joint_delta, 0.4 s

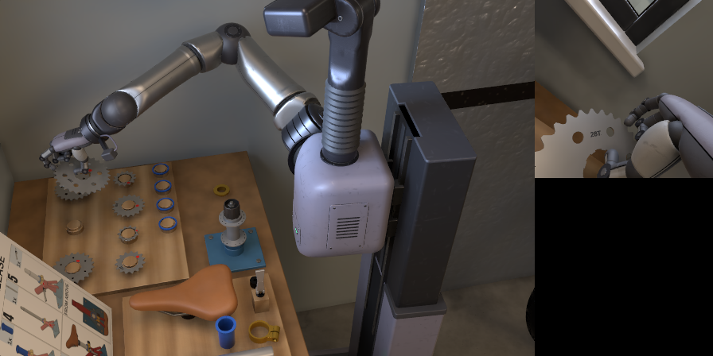R joints 130 57 50 105 -117 -48 66, 594 -212 179, 25 0 -97, 97 -7 25, 23, tips 14 15 92, 14 62 92, 5 38 53, -8 36 47. Torso joints 698. Base. Camera 275 852 1044, -8 -75 -65, -99 11 -1

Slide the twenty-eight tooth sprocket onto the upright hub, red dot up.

R505506500508499496501485t500515495i502486494m500500501r500500500 B458498500
